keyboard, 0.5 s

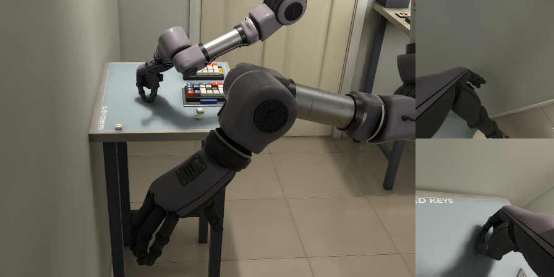R -154 684 1388, 0 100 0, -68 0 74, 6, tips 15 32 124, 22 62 125, 5 44 74, -11 40 66, -27 38 59. L -25 486 552, 0 100 0, 94 0 35, 96, tips 15 12 123, 26 -105 124, 5 -106 125, -16 -106 122, -40 -102 103. Base. Camera 700, 2 51 86, 100 -4 0

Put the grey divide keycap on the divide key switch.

R> d7 r11 w1 q1 x6 thumb 1 11 -4 index -1 -10 -3 middle 0 0 -5 ring 0 0 -5 little 0 0 -2
